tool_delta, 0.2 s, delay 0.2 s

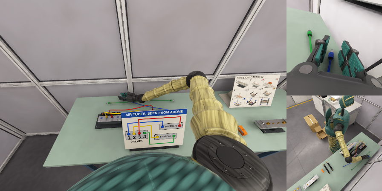R -219 791 750, -89 26 37, 38 0 93, 36. Base. Head -30 46. Camera 835, 0 72 69, 100 0 0

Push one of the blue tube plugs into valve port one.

R483500505500500500500 B500500500
